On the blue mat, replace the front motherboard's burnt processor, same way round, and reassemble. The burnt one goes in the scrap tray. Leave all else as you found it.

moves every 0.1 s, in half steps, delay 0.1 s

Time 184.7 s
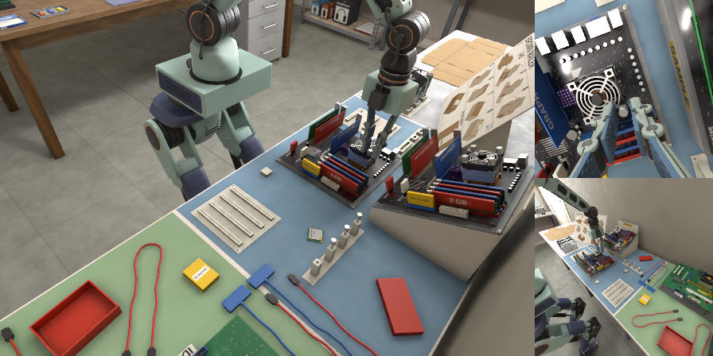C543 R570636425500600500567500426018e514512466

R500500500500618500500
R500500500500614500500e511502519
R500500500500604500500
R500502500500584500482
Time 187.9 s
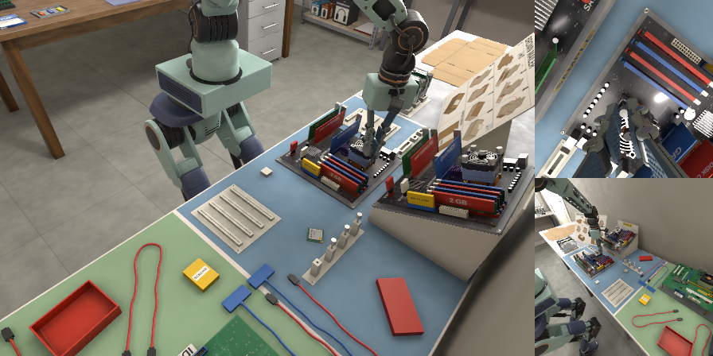C543 R571636425500600500403500476010e497518438

R500498500500396500500
R500498500500412500500
R500498500500446500500
hold
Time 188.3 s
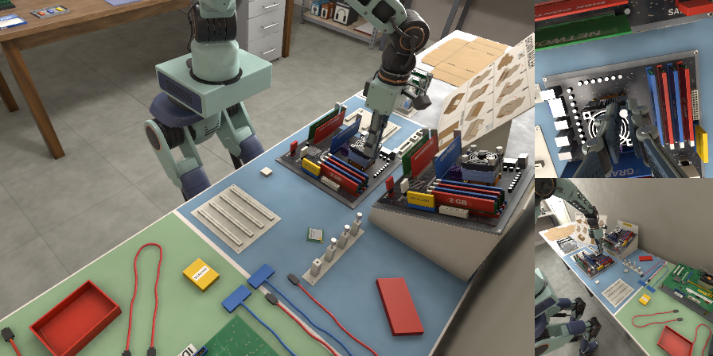C543 R571635425500600500443500418010e494522432

hold
hold
R500498500500514500510
R500498500500536500508
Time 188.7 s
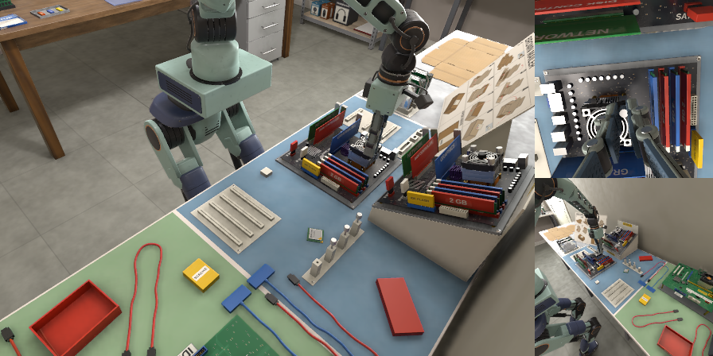C543 R571635425500600500444500417010e493522431

R499500502500570500500
R499502502500600500500
R500500500500614500500
R500500500500618500500
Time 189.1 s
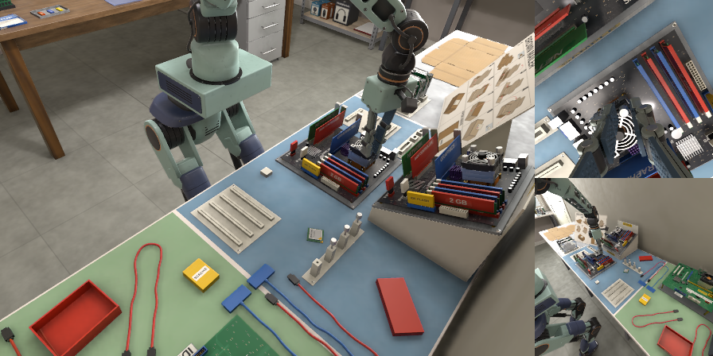C543 R571635425500600500407500463018e496519436

R500500500500616500500
R500500500501616498500
R500498500501616498500e513488525
R500498500500616500500
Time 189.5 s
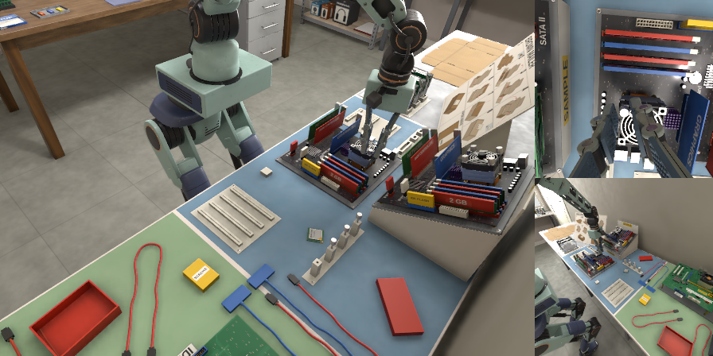C543 R571635425500600500413500549018e500515444

R500500500500618500500
R500500500500618500500
R500500500501618498500
R500500500501616498500
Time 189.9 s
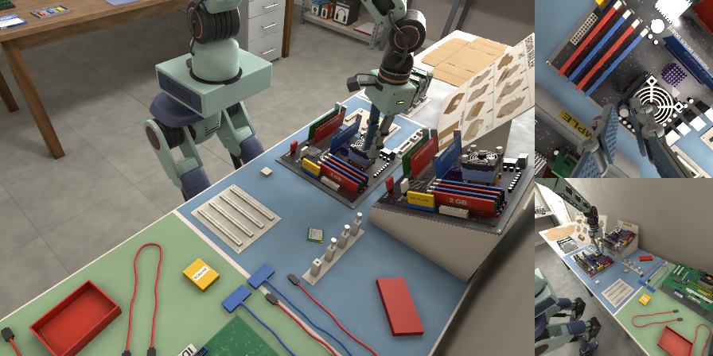C543 R570635425500600500484500599018e503513450

R499500502500616500500
R500500500502618501500
R500500500501616498500
R500500500500618500500
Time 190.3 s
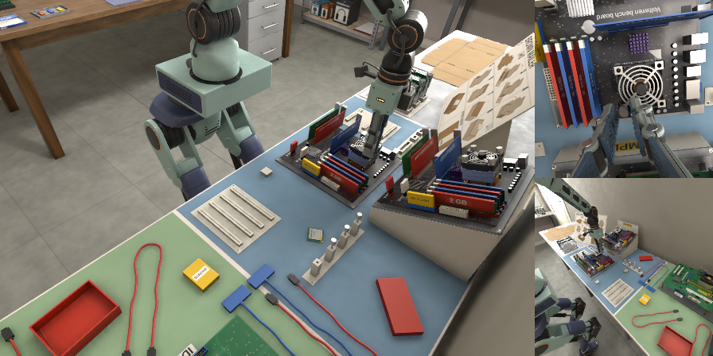C543 R570635425500600500566500575018e507512456

R500500500500618500500
R501500498500616500500
R500500500501618498500
R499500502501618498500
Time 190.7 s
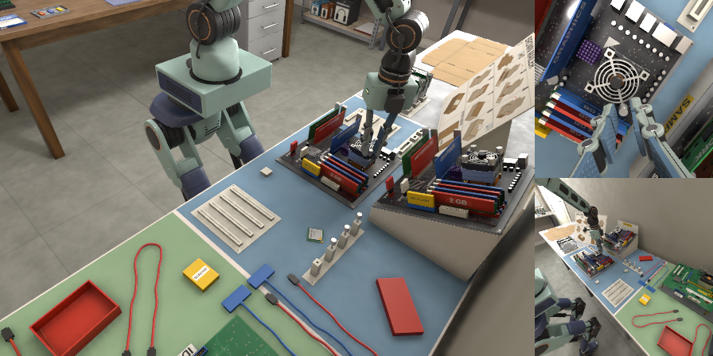C543 R570635425500600500600500495018e511511462

R500500500502618501500
R500500500502618501500
R500502500500618500500
R500500500500616500500e511502519
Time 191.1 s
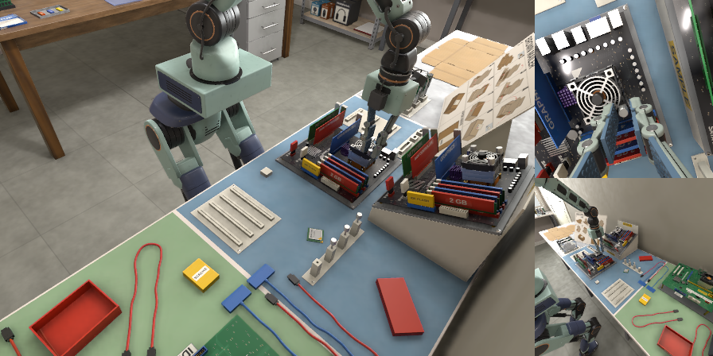C543 R570635425500600500558500419018e514512467

R500500500500616500500
R500500500500614500500
R500500500500606500500
R500500500500586500482
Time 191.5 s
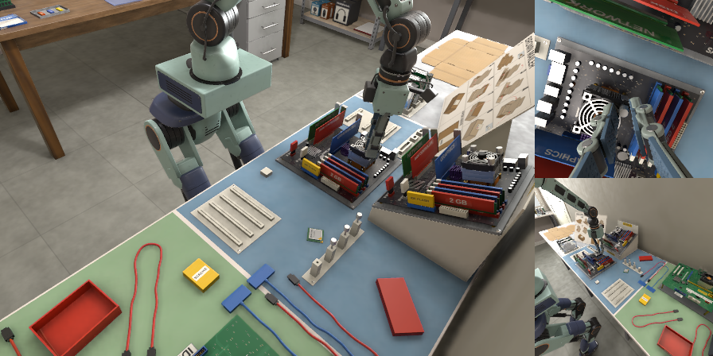C543 R570635425500600500476500403018e517512472

R500500500500538500500
R499500502500484500500
R498500499500434500500
R500500500500398500500
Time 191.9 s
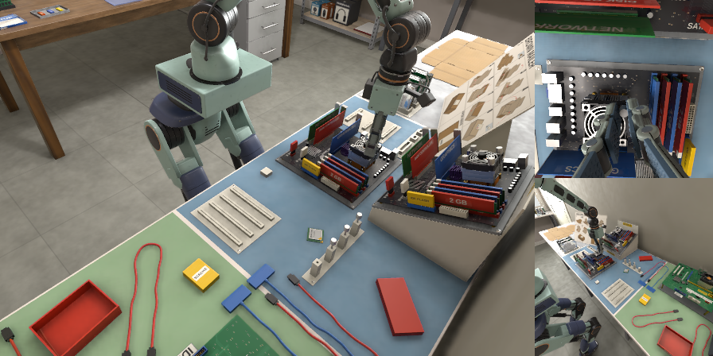C543 R570635425500600500463500407011e518513474

R498500499500384500500
R498500499500382500500
R498500499497384500500
R498500499497382500500
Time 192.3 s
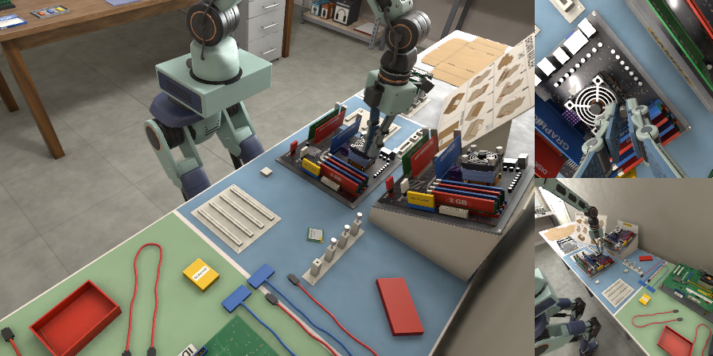C543 R570635425500600500547500412010e515512468

R498500499500382500500
R498500499500380500500
R500500497498382499500
R500500497500382500500
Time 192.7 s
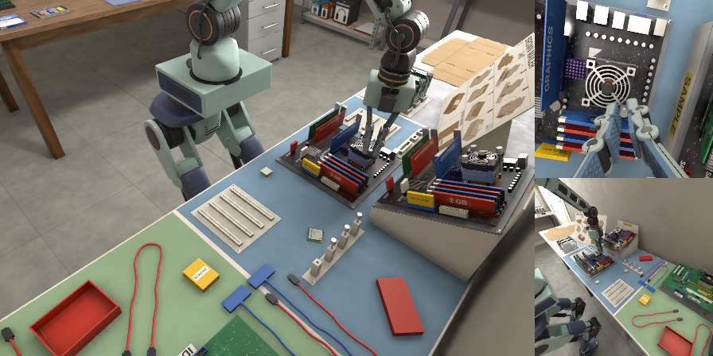C543 R570635425500600500598500482010e512511464

R501500498497384500500
R501500498498382499500e479502471
R501500498500384500500
R501500498500382500500
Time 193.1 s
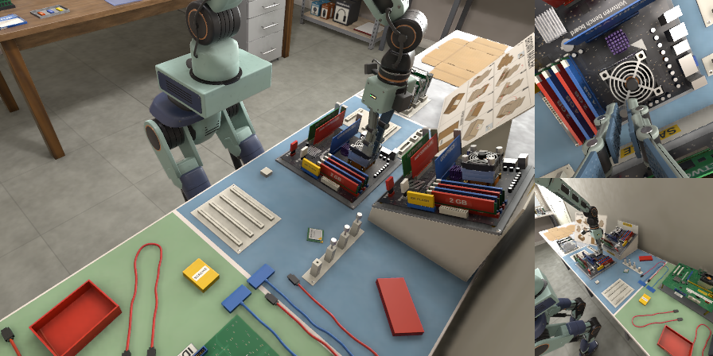C543 R570635425500600500583500556010e508512458

R501500498499380502500
R501500498497382500500
R501500498498382499500
R501500498500382500500
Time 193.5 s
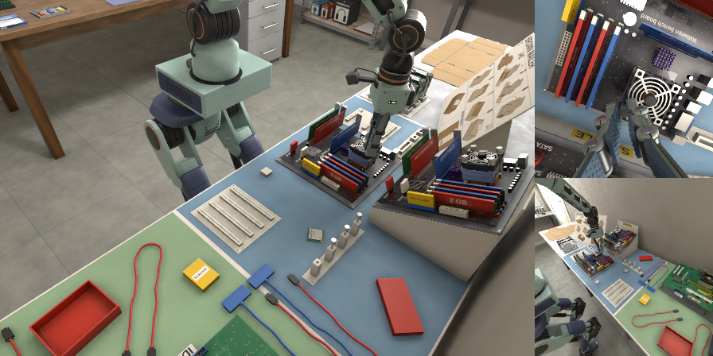C543 R570635425500600500497500600010e505513452

R500500500499384502500
R500500500498384499500
R500500500500382500500e480512464
R500500500499382502500
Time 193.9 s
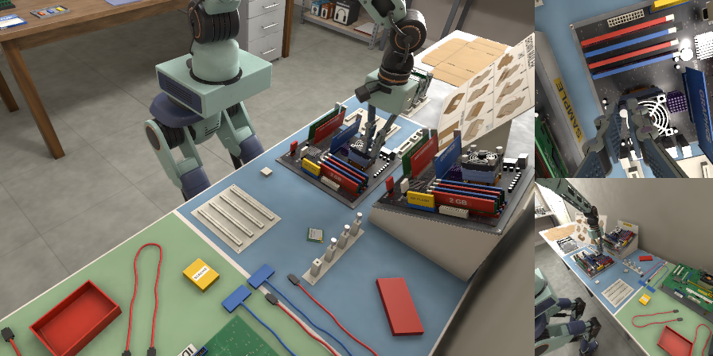C543 R570635425500600500420500561010e501514446

R500500500500384500500
R500500500500384500500
R500500500500382500500
R500500500500382500500
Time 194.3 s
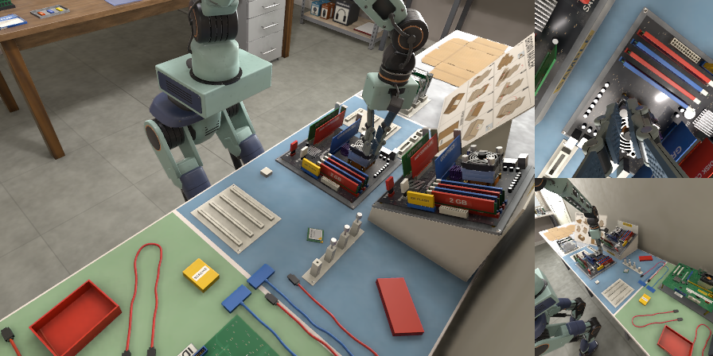C543 R571635425500600500403500477010e497518439

R499500502499396502500
R499500502499414502500
R500500500500448500500e490516477
R498500499500482500500
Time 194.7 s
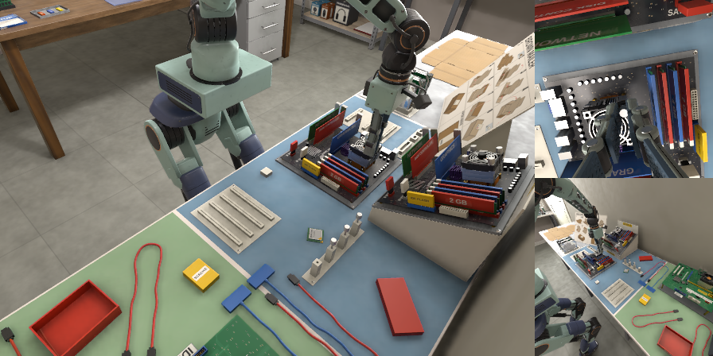C543 R571635425500600500442500418010e494521432

hold
hold
R500500500500514500510
R500500500500536500508
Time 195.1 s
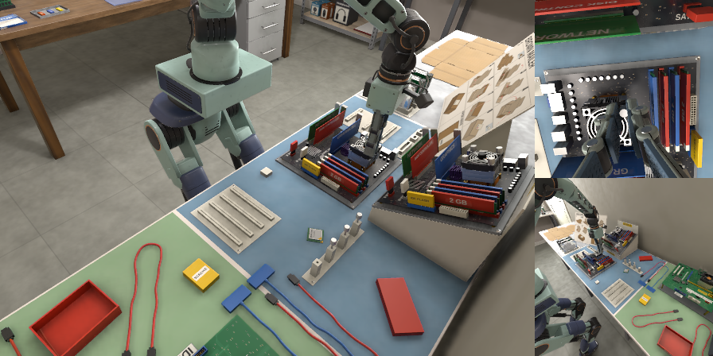C543 R571635425500600500445500417010e493523431

R500500500500570500500
R499500502500600500500
R499500502500616500500
R502500501501618498500
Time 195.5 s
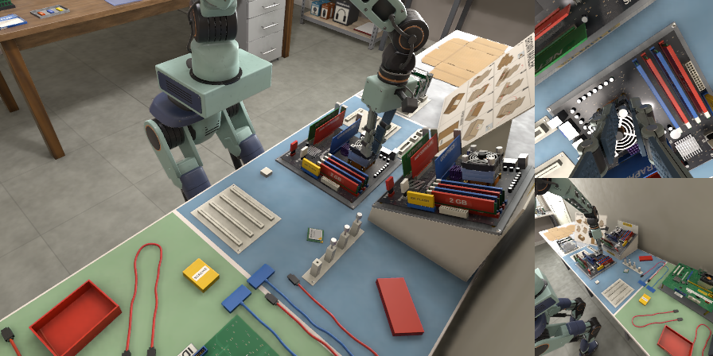C543 R570635425500600500407500463018e495519435

R502500501501618498500
R500498500500618500500
R500498500500616500500
R501500498500618500500
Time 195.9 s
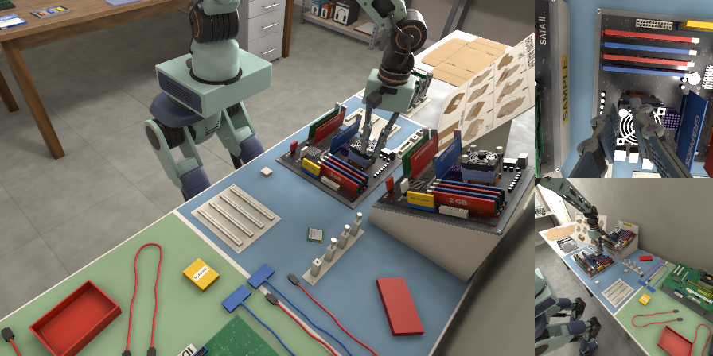C543 R570635425500600500413500549018e500515443

R500500500500616500500
R500500500500616500500
R500500500501618498500
R500500500501618498500
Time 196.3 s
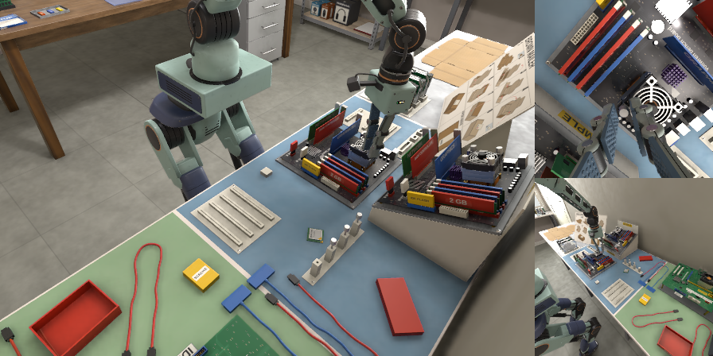C543 R570635425500600500484500599018e504513450

R499500502500616500500
R500500500500618500500
R501500498500616500500
R500500500501618498500
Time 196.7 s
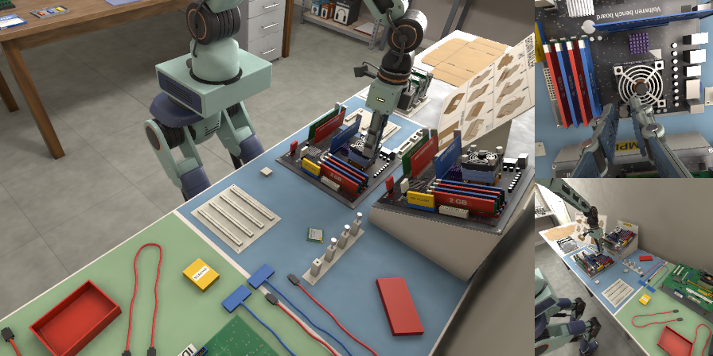C543 R570635425500600500567500574018e507512456

R500500500501616498500
R500500500500620500500
R500500500502620501500
R500500500503616500500e511500516
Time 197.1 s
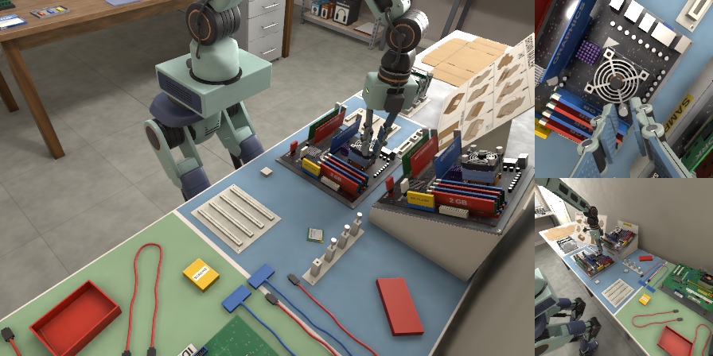C543 R570635425500600500600500506018e510511462

R498500499500618500500
R500500500500620500500
R500500503500618500500
R500500500500616500500
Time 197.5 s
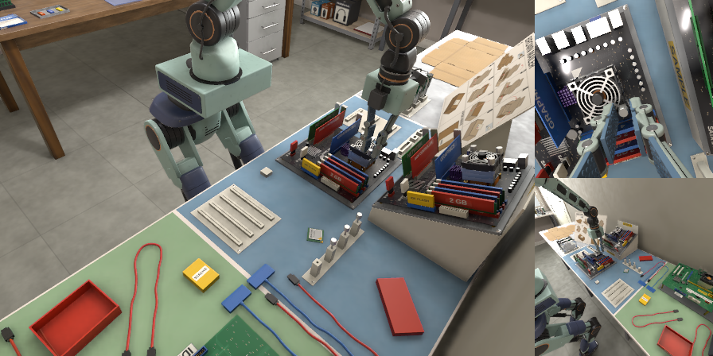C543 R570635425500600500558500419018e514511466

R500500500500616500500
R500500500501616498500
R500500500501606498500
R500500500502586501482
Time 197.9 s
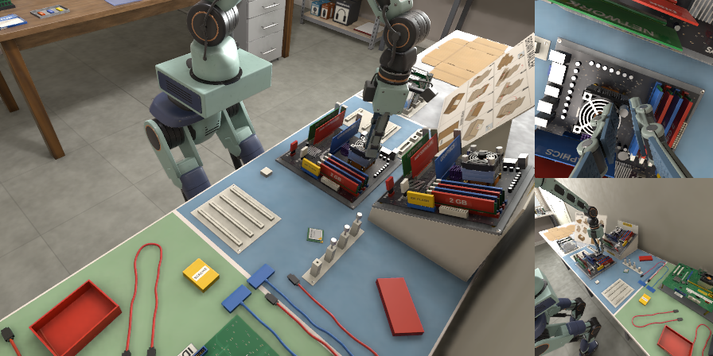C543 R570635425501600500475500403018e517512472

R500502500502536501500
R500502500500482500500
R500500500498432499500
R500500500497400500500
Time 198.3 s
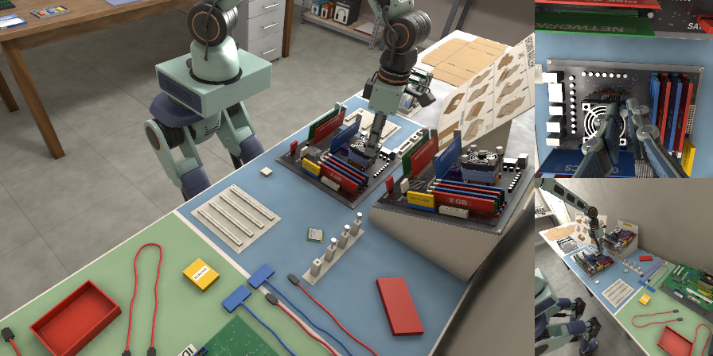C543 R570635425500600500463500407011e519513474

R500498500499384502500
R500498500500380500500
R498498499500384500500
R498498499498382499500
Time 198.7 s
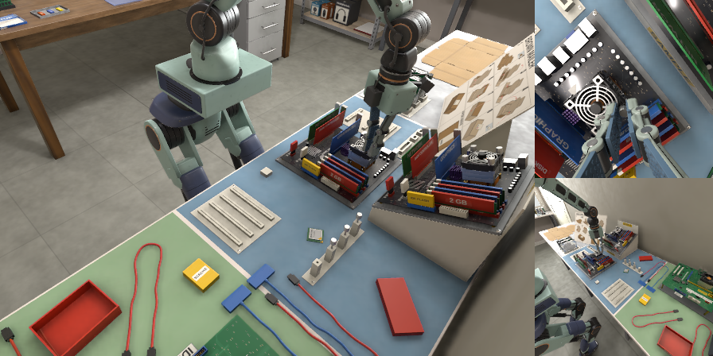C543 R570635425500600500547500412010e515512469

R498498499498384499500e479496471
R500498500500384500500
R500496500500382500500
R500496500498380499500
